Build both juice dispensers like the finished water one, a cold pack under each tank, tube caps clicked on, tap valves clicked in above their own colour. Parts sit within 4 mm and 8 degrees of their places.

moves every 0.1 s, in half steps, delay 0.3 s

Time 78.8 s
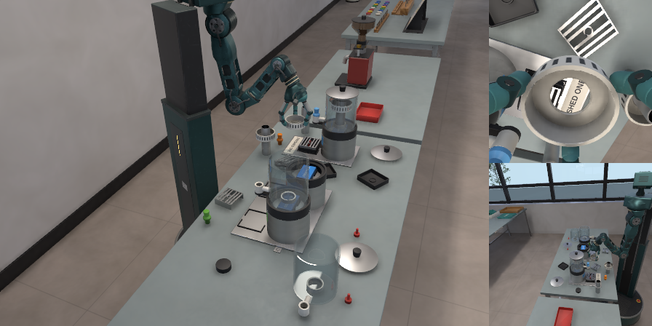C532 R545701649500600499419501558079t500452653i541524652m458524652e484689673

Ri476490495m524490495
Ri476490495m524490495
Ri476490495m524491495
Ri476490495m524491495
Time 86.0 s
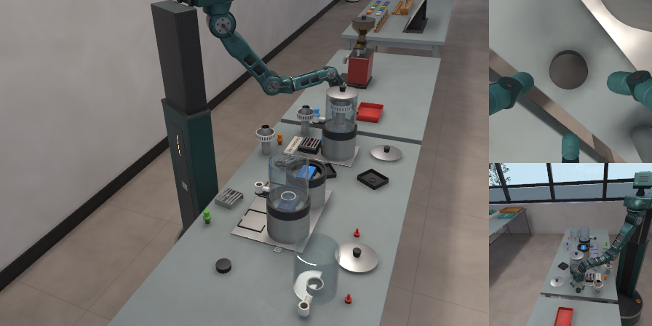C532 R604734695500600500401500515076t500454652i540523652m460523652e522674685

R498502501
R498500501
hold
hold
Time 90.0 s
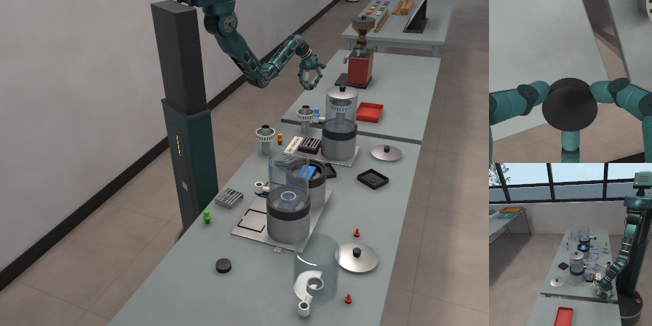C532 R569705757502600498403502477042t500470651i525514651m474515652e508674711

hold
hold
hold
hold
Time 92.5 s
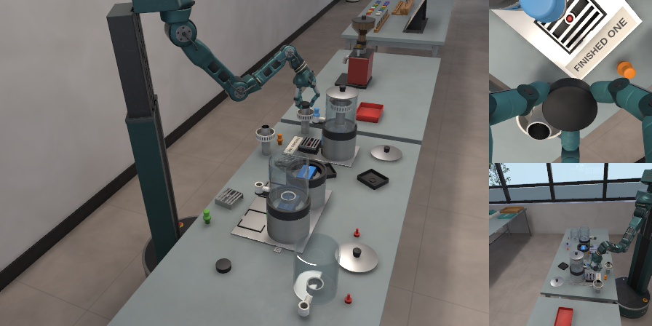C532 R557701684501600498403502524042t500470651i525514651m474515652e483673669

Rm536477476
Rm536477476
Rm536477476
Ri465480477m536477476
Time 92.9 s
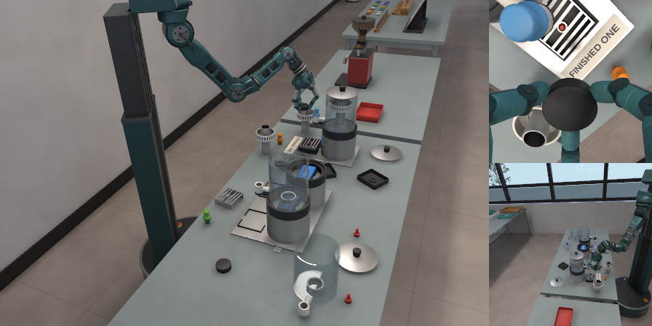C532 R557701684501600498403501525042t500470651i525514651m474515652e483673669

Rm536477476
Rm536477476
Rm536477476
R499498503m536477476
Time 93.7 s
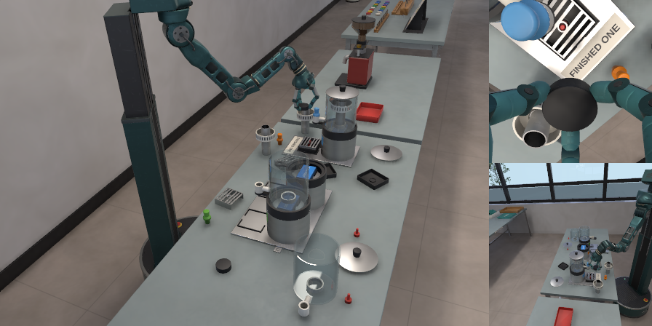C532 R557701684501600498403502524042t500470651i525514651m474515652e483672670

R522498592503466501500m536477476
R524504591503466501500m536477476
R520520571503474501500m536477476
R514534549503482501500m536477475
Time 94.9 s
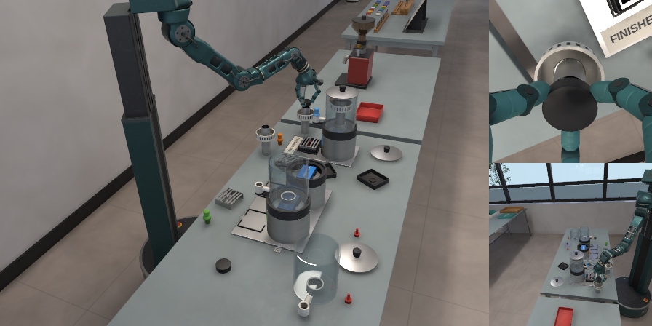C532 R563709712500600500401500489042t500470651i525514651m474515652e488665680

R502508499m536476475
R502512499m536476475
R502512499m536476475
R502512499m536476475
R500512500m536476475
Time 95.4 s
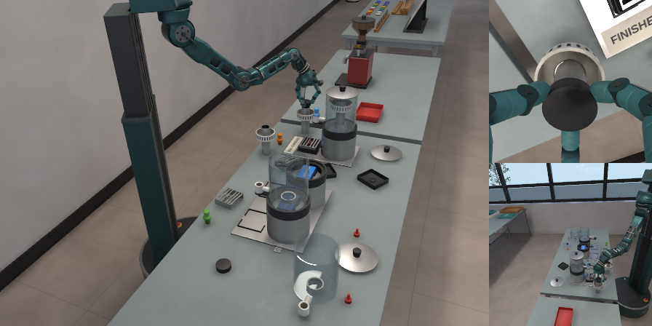C532 R563710712500600500401500489042t500470651i525514651m474515652e488665680

R500512500m536476475
R500512500m536476475
R500510500m536476475
R500510500m535476475
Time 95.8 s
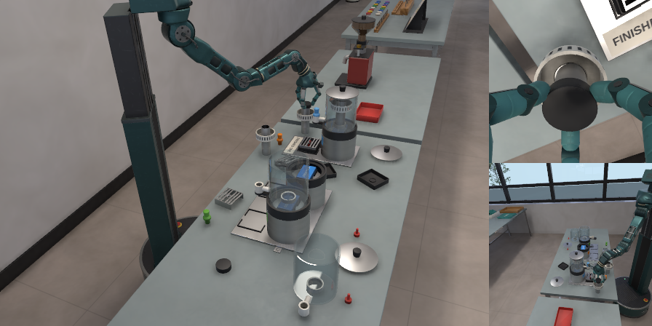C532 R564713712500600500401500489042t500470651i525514651m474515652e488665680

R500508500m535476475
Rm535476475
Rm535476475
Rm535476475
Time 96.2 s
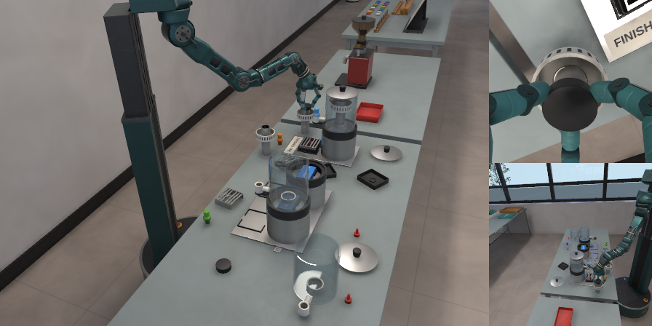C532 R564715712500600500401500489042t500470651i525514651m474515652e488665680

R500500500499500503500m535476475
R500502500m536476475
R500506500500500500500m535476475
R500510500m535476475
R498514501m536476476
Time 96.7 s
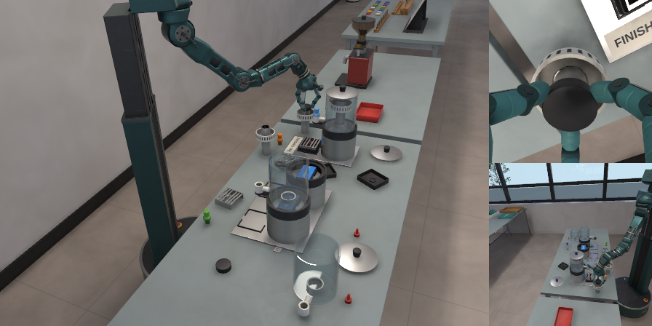C532 R564715712499600500401499489042t500470651i525514651m474515652e488665680

R498516501i465481478m536476476
R500520500i465481478m536476476
R500524500i465481478m536476476
R497528499i465481478m535476476
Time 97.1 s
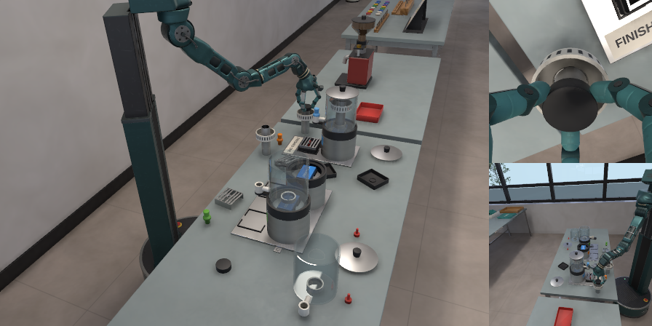C532 R564716712501600500401501489042t500471651i525514651m474515651e488665680

R497532499i464479476
R497536499
R497538499
R497542499
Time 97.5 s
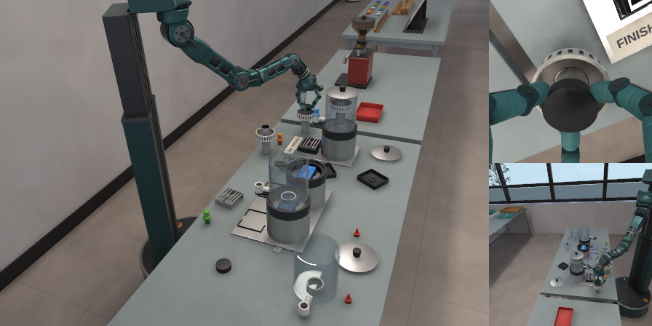C532 R564716712501600500401501489042t500471651i525514651m474515651e488665680

hold
R506506504498500501500
hold
R508508503500500500500
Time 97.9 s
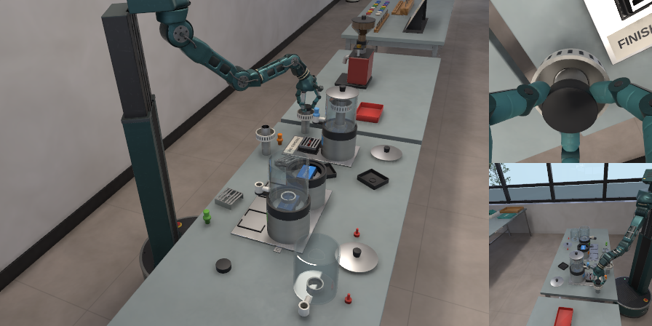C532 R564716712502600501401502489042t500471651i525514651m474515651e488665680

hold
hold
hold
hold
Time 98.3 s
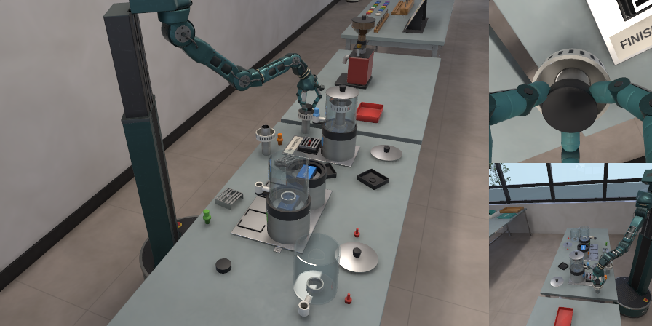C532 R565716712501600500401501489042t500470651i525514651m474515651e488665680

R501480502
R498450496
R492422475500506500500
R478412448499514503500
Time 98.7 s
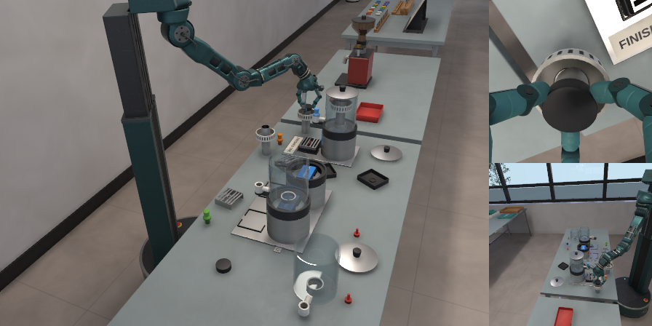C532 R565716712501600500401501489042t500470651i525514651m474515651e488665680

R467412427501518506500
R467418418499520507500
R466426412497522508500
R467434409497524508500
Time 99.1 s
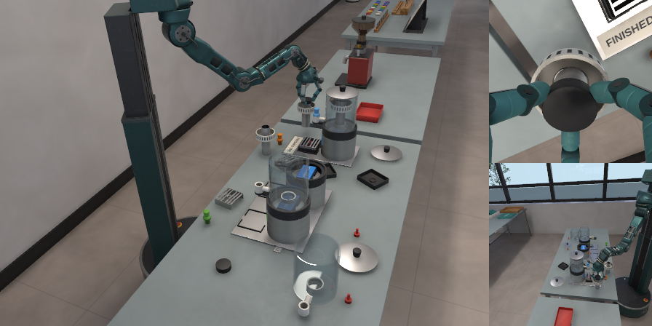C532 R561699704500600501400500497042t500470651i525514651m474515651e488666677

R467438404499524507500
R469442399498526505500
R475448394498526501500
R483452392497526499500
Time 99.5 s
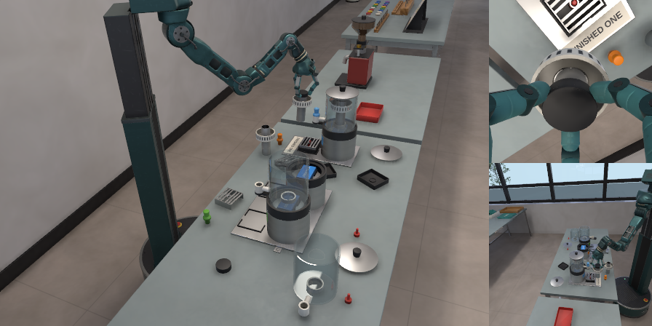C532 R555686688496600500401496511042t500470651i525514651m474515651e490667671

R490458388495524498500
R495460388495526498500
R498466389494526496500
R499466388495526494500
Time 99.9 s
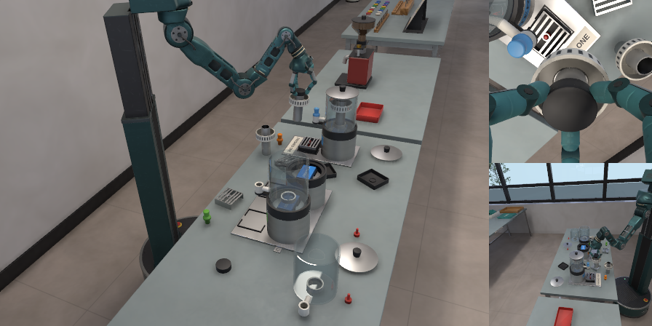C532 R551676666496600500404496528042t500470651i525514651m474515651e492666662

R500466386495526494500
R499466386496526496500
R497468387496528497500
R493466389498528496500
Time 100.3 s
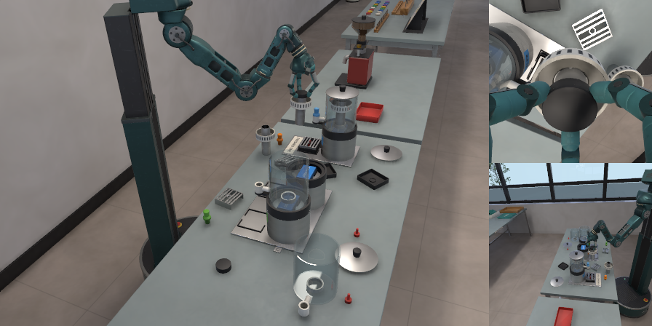C532 R550669643500600497411501545042t500470651i525514651m474515651e496664651

R491464390497528495500
R489462389497530495500
R485460391498530496500
R482458393498528496500
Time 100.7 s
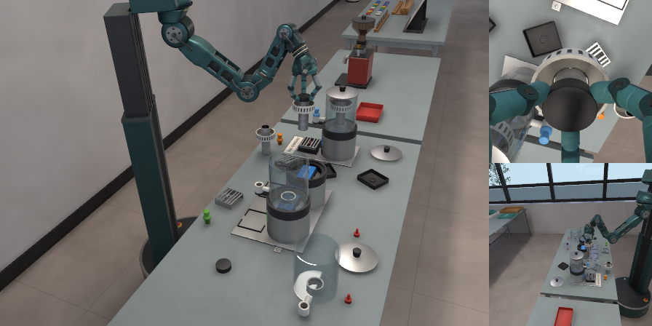C532 R550663620501600496421504562042t500470651i525514651m474515651e498659639

R480454394498528496500
R478452395498528496500
R474452396498528496500
R473452397498528496500
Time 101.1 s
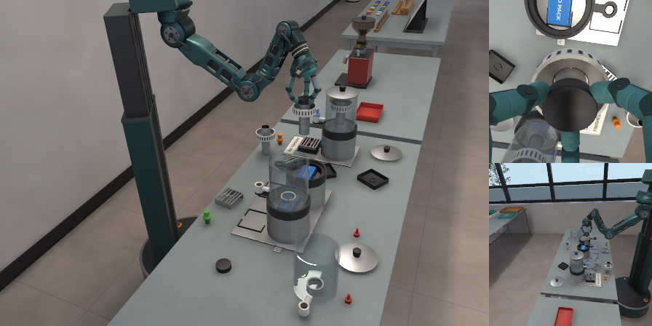C532 R547655598503600494436506577042t500470651i525514651m474515651e500652626

R473454397501528497500
R472456396502528499500
R471460394502528499500
R468466393502528499500
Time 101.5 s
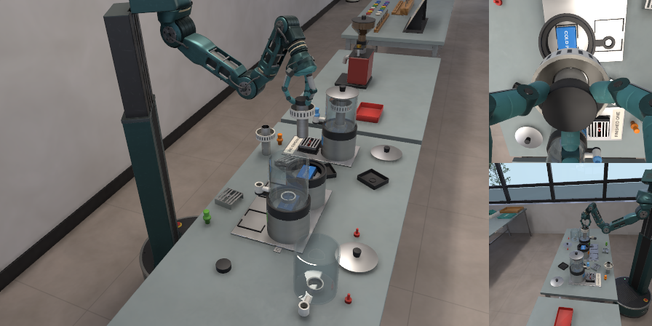C532 R541645576504600493453508588042t500470651i525514651m474515651e499642612

R465474392503528501500
R463482391505528502500
R463498391505528502500
R465520399505526502500
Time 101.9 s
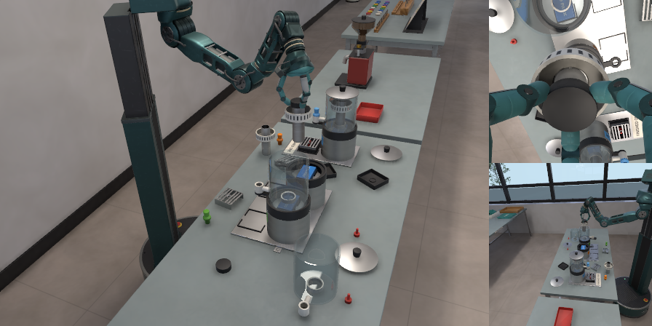C532 R535638554503600495471505596042t500470651i525514651m474515651e496630599

R476558431504516503500
R493590468501508502500
R502612495
R504612503
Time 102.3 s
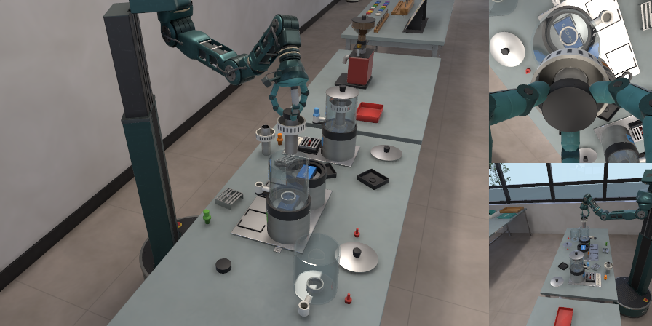C532 R527641531500600500491500600042t500470651i525514651m474515651e490621590

R502600504
R500586500
R497566499
R498550501
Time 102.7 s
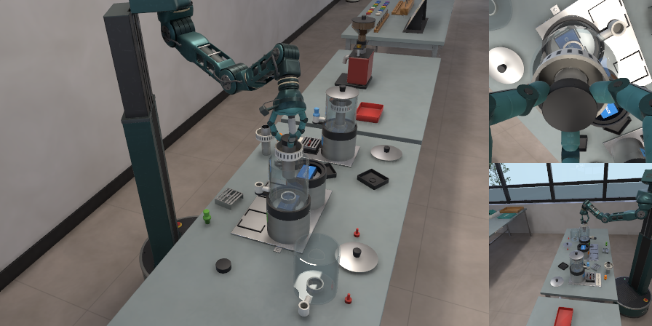C532 R528661530500600500492500600042t500470651i525514651m474515651e487635592

R501526502
R501510502
hold
hold
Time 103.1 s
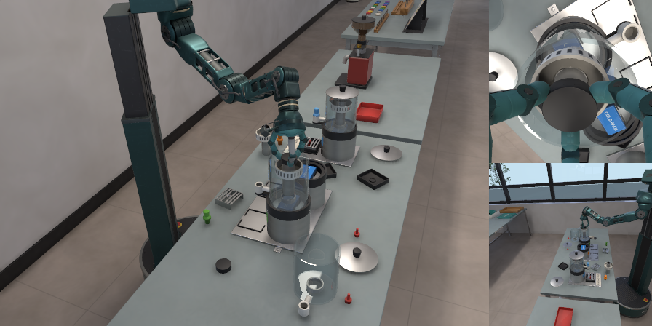C532 R527675530500600500492500600042t500470651i525514651m474515651e485641594

R498496501
hold
hold
hold
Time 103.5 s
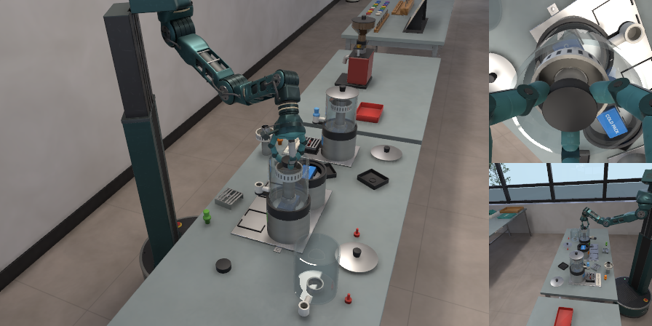C532 R527675530500600500491500600042t500470651i524514651m474515651e485641594

hold
R499502503
R498506505
R499510507
R499510507
R500510504
R498510501
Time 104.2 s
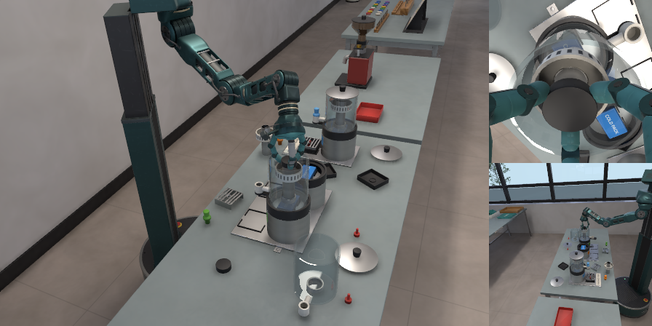C532 R527676531500600500491500600042t500470651i524514651m474515651e485642595

R500510500
R498512501
R500510500
hold
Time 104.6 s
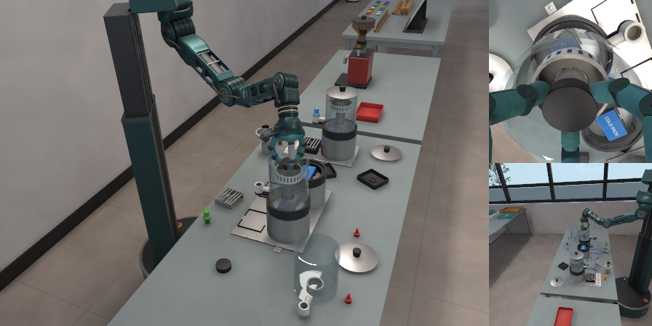C532 R527679532500600500491500600042t500470651i524514651m474515651e484644596

Rt500529486
R498498501
hold
Rt500521491i473484485m528484485
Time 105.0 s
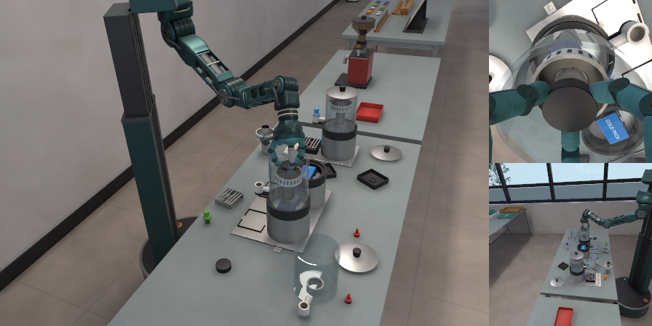C532 R527680532500600500491500600043t500470651i525514651m474515651e484644596

Rt500506498i492495497m509495497
Rt500499500i500500501m500500501
R500496500t500499500i501500500m499500500
R500492500t500499500i501500500m499501500
R500474500t500499499i501501499m499501499
R500454500t500498499m499501499
R501444502
R499452503502500499500t500499501i503502501
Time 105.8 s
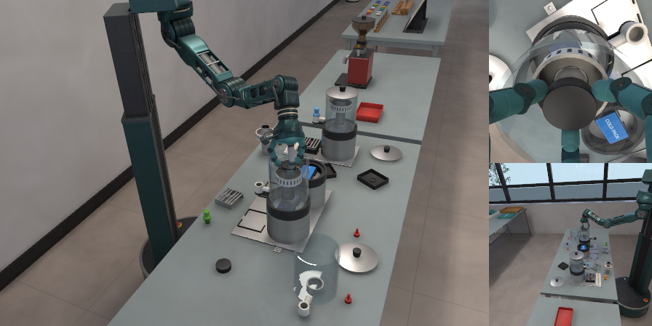C532 R527679532500600500491500600048t500467652i527516652m471517652e484644596

R500460500t500499501m498501501
R500470500t500498501i503502501
R500482500
hold
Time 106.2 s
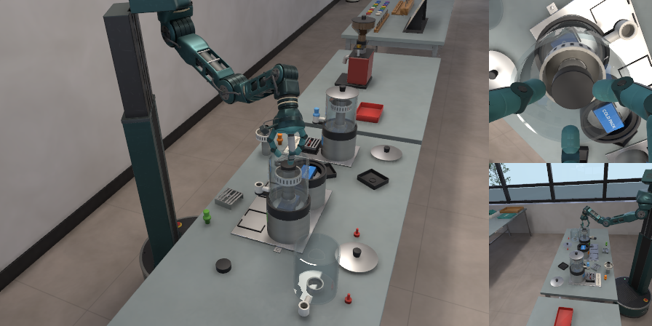C532 R527669532501600500491500600051t500466651i529517652m470517651e486639594

hold
hold
hold
hold
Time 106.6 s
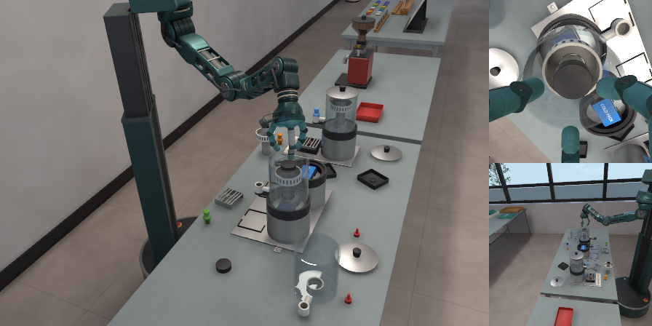C532 R527666532500600500491500600055t500464652i531518652m469518652e486638593

R474494506497502499500t500502500i498499500m502499500
R446488512496504497500t500503500i495497499m504498499
R413486519496506496500t500515496i481489493m519489493
R397490523493506495500t500502500i499499500m502499500
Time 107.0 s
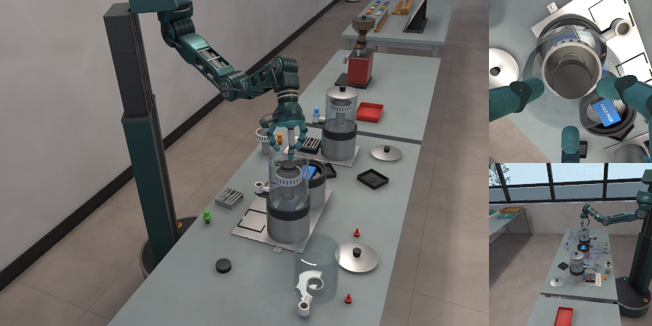C532 R527666532501600500491500600055t500464652i531518652m469518652e485639594

R387508526493508495500t500510497i489493496m512493496
R389530525494508496500t500495502i508505503m492504503
R397554523493508499500t500495502
R408570522493508499500
